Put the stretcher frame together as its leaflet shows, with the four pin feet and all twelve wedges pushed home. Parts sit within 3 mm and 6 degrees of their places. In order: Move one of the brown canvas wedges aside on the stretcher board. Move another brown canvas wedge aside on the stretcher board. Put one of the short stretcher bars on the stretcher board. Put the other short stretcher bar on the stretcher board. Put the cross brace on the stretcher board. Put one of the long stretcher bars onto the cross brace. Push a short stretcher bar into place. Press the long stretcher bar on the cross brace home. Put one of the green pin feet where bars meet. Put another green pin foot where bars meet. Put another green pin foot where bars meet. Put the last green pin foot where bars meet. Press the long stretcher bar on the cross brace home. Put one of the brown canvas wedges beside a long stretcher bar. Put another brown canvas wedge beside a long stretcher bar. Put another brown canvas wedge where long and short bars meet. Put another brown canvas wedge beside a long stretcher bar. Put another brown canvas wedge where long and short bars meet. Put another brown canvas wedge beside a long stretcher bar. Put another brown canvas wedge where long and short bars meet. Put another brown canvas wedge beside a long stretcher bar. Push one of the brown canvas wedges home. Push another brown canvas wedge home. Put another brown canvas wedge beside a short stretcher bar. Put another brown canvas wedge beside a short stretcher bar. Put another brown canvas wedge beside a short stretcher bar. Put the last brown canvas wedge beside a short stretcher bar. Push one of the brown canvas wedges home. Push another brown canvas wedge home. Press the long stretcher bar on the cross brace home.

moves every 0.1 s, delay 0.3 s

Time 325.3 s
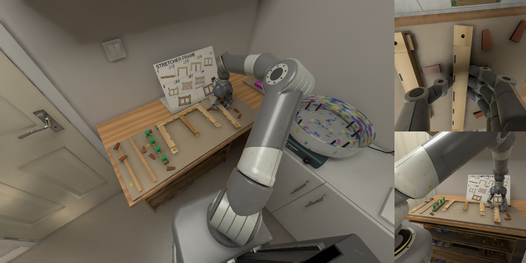C551 R538665431504600502588496547029t500474675i530526678m500526677r470525678e564564341

hold
R499499498500501500500
R498496494500504500500
R495491486500510500500
R492485478500515500500e499482484
R489481471500520499500e497477479
R488480466500523500500
R486483462499526500500
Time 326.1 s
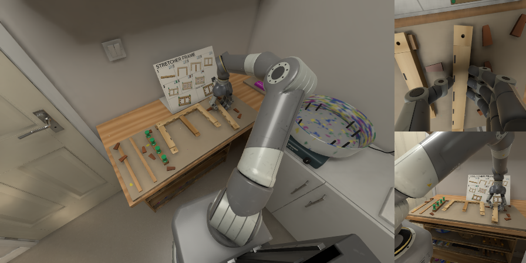C551 R537663428504600502591496541028t500474675i530525678m500525678r470525678e563561338

R485488459499529500500
R484494456499531500500
R483497453499532500500e485475469
R483499451499533500500e484477468
R483500451500534501500e480478467
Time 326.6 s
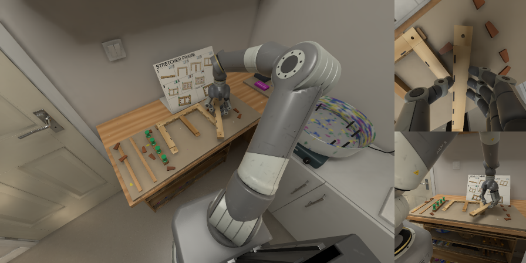C551 R530655409505600501600495495028t500474675i530525678m500525678r470525678e559546324

R483501454500533501500
R485504457499530500500
R489511468499522500500
R493517480499514501500
R497517490499507501500
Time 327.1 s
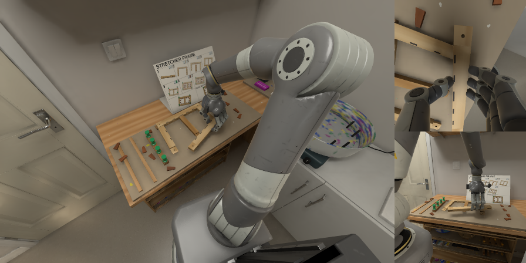C551 R521654383504600499578496437028t500474675i530525678m500525678r470525678e548533306

R499514497499502500500
R499508499
R500504500
hold
hold
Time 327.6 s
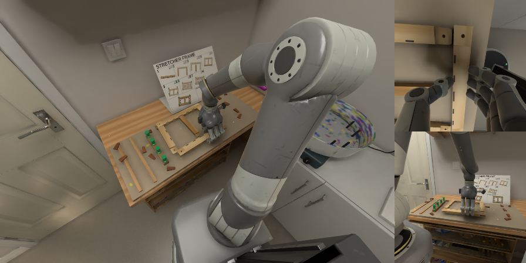C551 R517662373503600497560496420028t500474675i530525678m500525678r470525678e544531303

hold
R499502500
R499504501
R498505503
R496504506500501501500
R494502508e506505511
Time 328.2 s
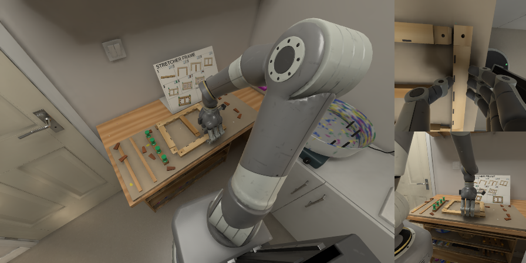C551 R517663373503600497560495420028t500474675i530525678m500525678r470525678e544532304

R493500510500500500500e505505511
R492500510
R492500510
R494500508
R497500506
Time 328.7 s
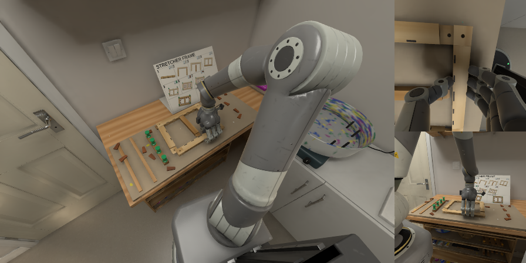C551 R514665377503600496560495420028t500474675i530525678m500525678r470525678e546535310

R498500503
hold
hold
Rt500516495i500491498m500490497r500491498
Rt500505498i500497499m500497499r500497499
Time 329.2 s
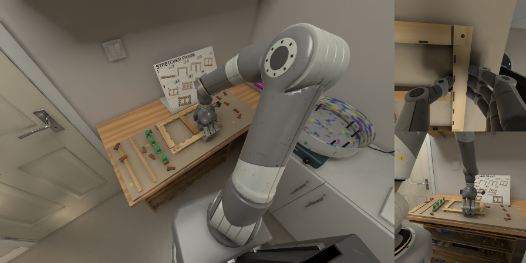C551 R512665380503600496560495420028t500474675i530525678m500525678r470525678e546536313

Rt500499500i500501500m500501500r500501500
Rt500498500i500502500m500502500r500502500
Rt500497500i500503500m500503500r500503500
Rt500497500i500504500m500504500r500504500
Rt500494500i500505500m500506500r500505500
Rt500496500i500504500r500504500
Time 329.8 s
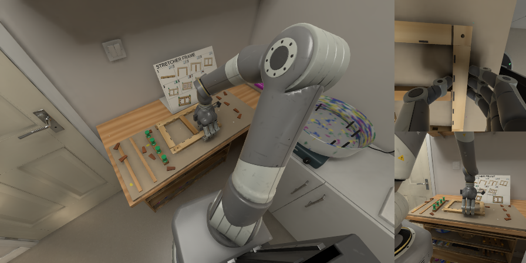C551 R512665380503600497560496420033t500471675i530527678m500527678r470527678e546536313

Ri500503500
hold
Rt500499500r500501500
R500497500
R499494500
R498487500500498500500
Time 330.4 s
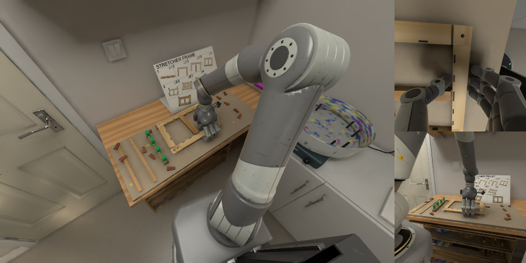C551 R512665380503600497560496420044t500466675i530533678m500533678r470532678e546536313

R494480500500495500500t500495500i500505500m500505500r500505500
R483480499500487500500
R471484499500478500500e496500500
R460491499500469500500m500501500e497505510
R452497497499463500500e496508518
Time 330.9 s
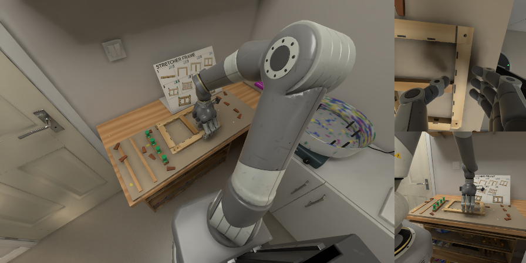C551 R510659380503600497564496424049t500463675i530535678m500535678r470535678e545534309

R448500497500460500500e494510523
R447501497500459500500e492511525
R448500497500459501500e490513526
R449501497500461501500e488515526
R454503498500464501500e487515525
